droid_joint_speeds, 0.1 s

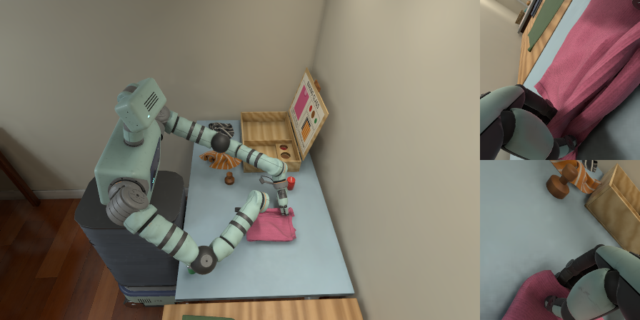R joints 59 34 -42 90 101 -91 -8, 510 -57 20, -1 -10 -99, 5 99 -10, 3, tips 13 34 103, 18 49 104, 4 51 105. L joints 76 11 -39 40 95 -65 -46, 653 -53 19, 22 -8 -97, -9 99 -10, 4, tips 14 -33 102, 17 -50 104, 3 -51 104. Torso joints 186. Base. Camera 421 -772 1042, 3 72 -70, 100 -2 2

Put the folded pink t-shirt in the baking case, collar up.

[-0.01, 0.10, 0.09, 0.11, 0.13, 0.01, -0.01, 1.00, 0.000, 0.000, 0.000, 0.000, 0.000, 0.000, 0.000, 0.000, 0.000, 0.15, -0.02, -0.08, 0.02, -0.06, -0.15, 0.26, 1.00, 0.000, 0.000, 0.000, 0.000, 0.000, 0.000, 0.000, 0.000, 0.000, 0.001, 0.000, 0.000, 0.00]
